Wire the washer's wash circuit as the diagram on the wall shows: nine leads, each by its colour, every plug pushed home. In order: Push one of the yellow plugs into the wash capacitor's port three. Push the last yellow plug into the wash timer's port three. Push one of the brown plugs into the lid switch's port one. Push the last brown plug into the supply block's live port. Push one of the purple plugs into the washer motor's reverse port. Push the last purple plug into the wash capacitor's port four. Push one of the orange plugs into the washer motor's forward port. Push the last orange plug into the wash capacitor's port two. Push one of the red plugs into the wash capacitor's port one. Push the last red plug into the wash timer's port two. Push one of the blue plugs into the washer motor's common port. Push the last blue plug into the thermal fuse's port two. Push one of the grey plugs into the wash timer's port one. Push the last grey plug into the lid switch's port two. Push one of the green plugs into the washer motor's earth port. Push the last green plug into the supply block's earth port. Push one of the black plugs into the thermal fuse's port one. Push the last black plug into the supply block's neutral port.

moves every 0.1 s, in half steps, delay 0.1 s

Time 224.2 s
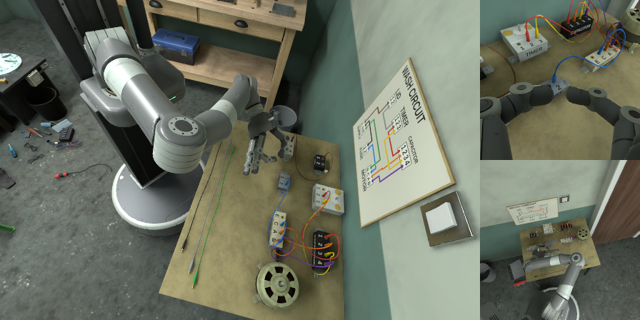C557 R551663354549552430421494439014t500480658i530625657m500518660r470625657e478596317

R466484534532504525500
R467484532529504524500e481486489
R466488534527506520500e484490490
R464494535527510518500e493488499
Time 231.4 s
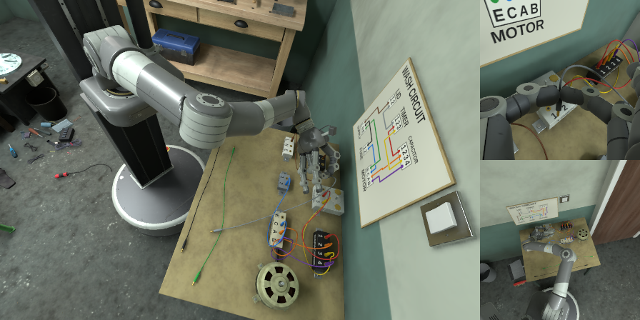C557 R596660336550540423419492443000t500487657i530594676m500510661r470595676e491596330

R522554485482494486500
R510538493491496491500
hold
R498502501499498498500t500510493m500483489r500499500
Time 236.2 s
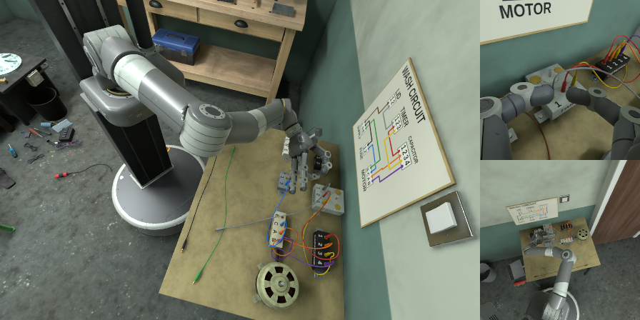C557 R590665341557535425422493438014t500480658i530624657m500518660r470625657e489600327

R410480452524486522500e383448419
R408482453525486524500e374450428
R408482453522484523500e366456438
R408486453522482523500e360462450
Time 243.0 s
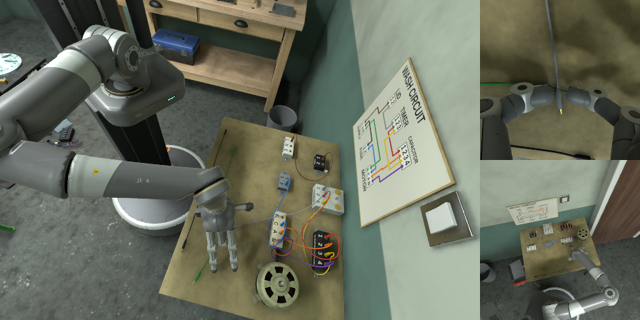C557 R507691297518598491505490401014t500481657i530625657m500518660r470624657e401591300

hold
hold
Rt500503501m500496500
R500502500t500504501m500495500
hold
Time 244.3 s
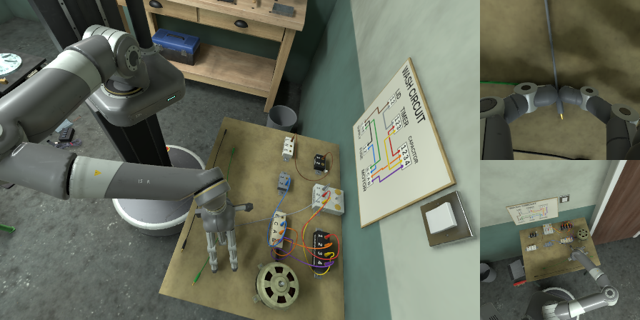C557 R507692297518598491505490401000t500484657i530625657m500507661r470624657e401591300

Rt500507497i500495504m500490493r500495504
Rt500510495i500493506m500486490r500493506
Rt500507497i500493506m500491494r500493506
R499500498t500503499i500492506m500494497r500492506
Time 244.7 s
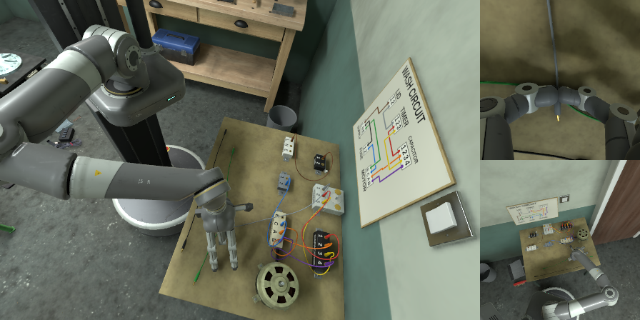C557 R507692297518598491505490401000t500486657i530619662m500505659r470619662e401591300

R499490498t500502500m500496499r500495504
R499476498m500496498r500497502e495488503
R498456501e494476505
R498448501t500503499i500501500e495468507
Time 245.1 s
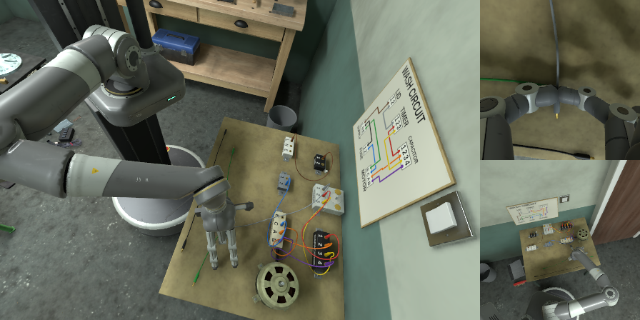C557 R507686297518598491505490401000t500486657i530613666m500505660r470614666e400588301

R501466502i500501500
Ri500499501r500499501
Ri500501499r500498502
R500500500m500495497r500497502
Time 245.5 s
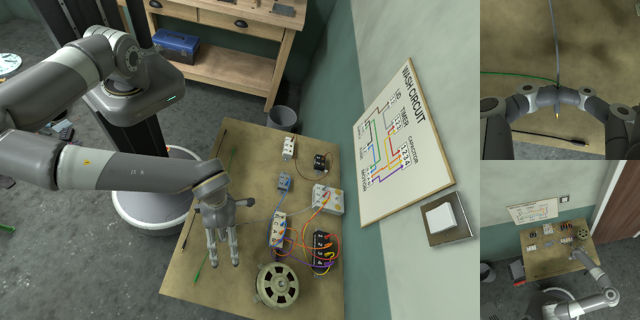C557 R507682297518598491505490401000t500486657i530614666m500506660r470614666e400585301

R500498500i500500499r500499501
R507476505499502498500i500498502r500501499
R520446513500508496500t500503499i500495503m500494497r500499500e503470505
R537442526501516488500t500504498i500493504r500499501
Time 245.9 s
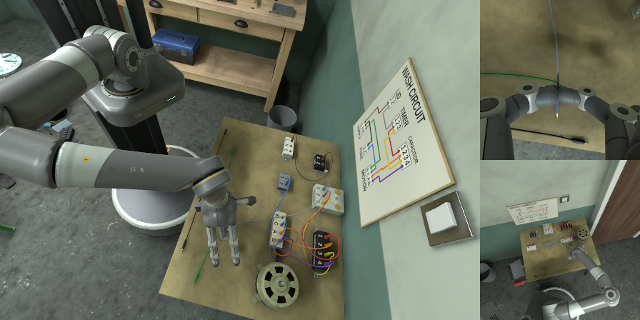C557 R509676299520598490502489401000t500486657i530615666m500506660r470612667e400581302

R556458537500522482500t500503499i500499500m500495497r500496502
R566470544499526480500i500506495e538478500
R569474546497526479500i500511492r500502498e541482498
R567474547496526478500r500502498e549480501
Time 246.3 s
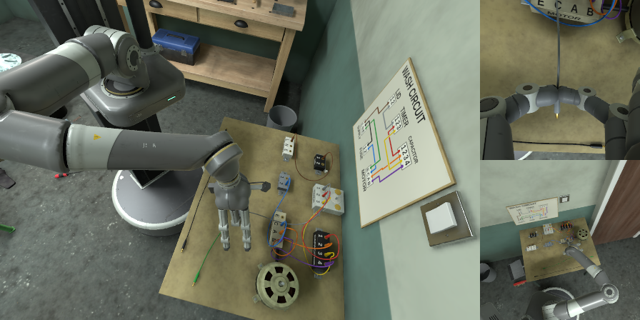C557 R521669307530594486484490402000t500486658i530607671m500506660r470608669e405577302

R567472547496528478500i500509493r500503498e556482502
R567474547495528480500i500508494r500502499e563480503
R569476546492526479500e574478506
R569478546492526479500i500507495r500502499e583480511
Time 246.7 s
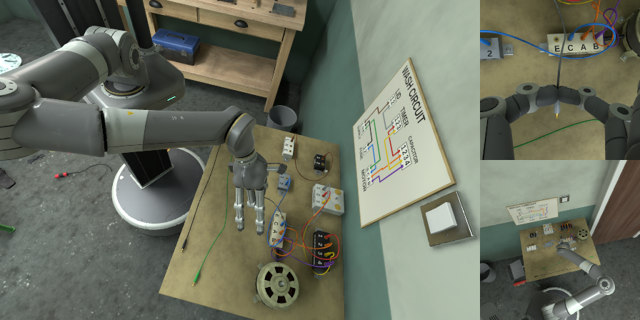C557 R536663317540588474463490408000t500486658i530613667m500506660r470613666e418572303

R567480547492528479500r500502499e592482515
R567486547490528480500e605482525
R567488547489528481500i500502498r500501499e614484534
R567490547487528482500r500502498e618486543
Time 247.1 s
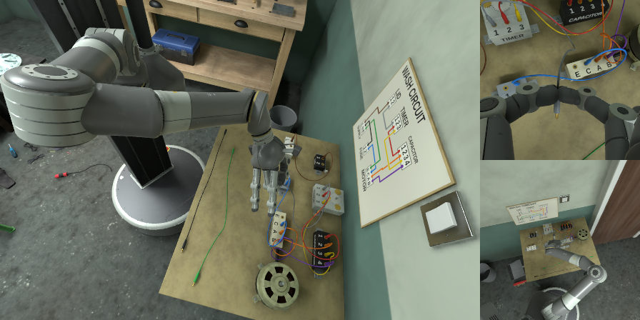C557 R552659327545579459443491419000t500486658i530618663m500506660r470615665e439567307

R567492547486528485500e624492553
R569496546486528485500i500498502r500500499e624498564
R569498546484528485500i500496503e623502576
R567500547484528485500i500497502r500499501e622510586
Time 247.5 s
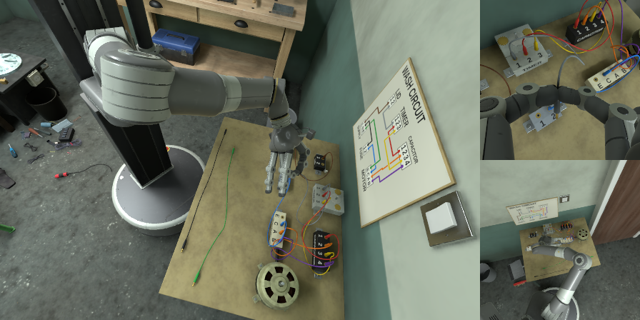C557 R569657338543567440424491436000t500486658i530618663m500506660r470615664e473566323

R568504549482528486500i500501499e614518593
R567508547481528489500i500499500e610528602
R567510547481528489500i500499500e601540607
R567510547481528489500e591548614
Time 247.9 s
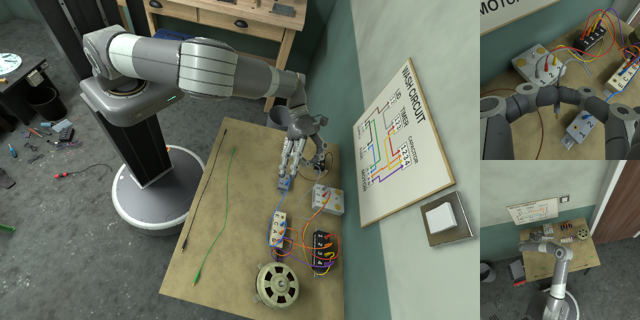C557 R583658347535556425412492453000t500486658i530616664m500506660r470615664e492570339

R567512547480528492500e583562620
R563512543481524494500
R554514538483522493500
R546516531484520494500
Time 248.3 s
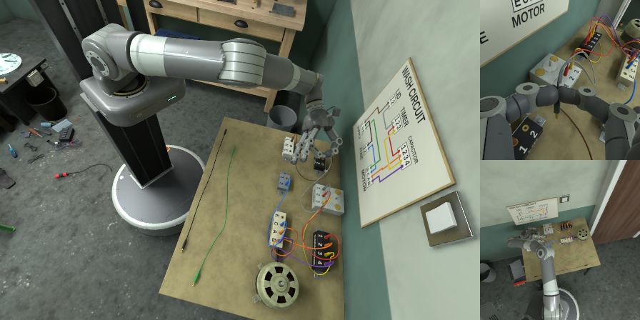C557 R598660358519540411403492476000t500486658i530615664m500506660r470615665e512586371

R541524525485516496500
R535534517483512497500t500504498i500500501m500494496r500499500
R522546505483506497500i500499502m500493496r500498501
R512550497485502496500i500497502r500497502
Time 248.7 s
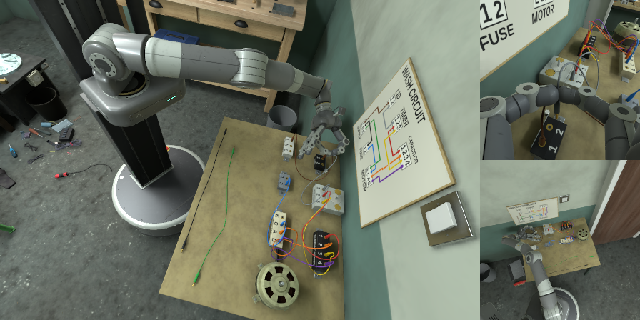C557 R605667363510528405401492487000t500487658i530616664m500506660r470614665e517605391

R505532493490500498500t500505497m500492495r500497502
R500514496i500499500m500491494r500497502
Rt500506497i500497502m500490494r500496503
Ri500494504r500493504
